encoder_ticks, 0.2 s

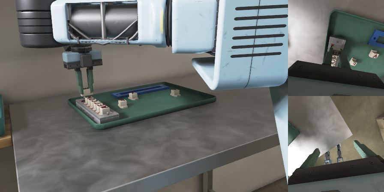R joints 153 38 -93 110 -58 98 -106, 406 -148 268, 0 0 -100, 0 -100 0, 110. L joints 128 76 -100 84 92 -90 -146, 487 554 68, 1 1 -100, 43 -90 0, 21. Torso joints 389. Base. Camera -366 417 263, 96 -5 -26, -7 -100 -5
3788,2477,992,3304,1392,3158,844,110,3506,2909,912,3004,3096,1026,385,21,389,0,0,2048

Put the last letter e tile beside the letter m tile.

3788,2477,992,3304,1392,3158,845,110,3489,2910,910,3005,3094,1045,385,0,389,0,0,2048
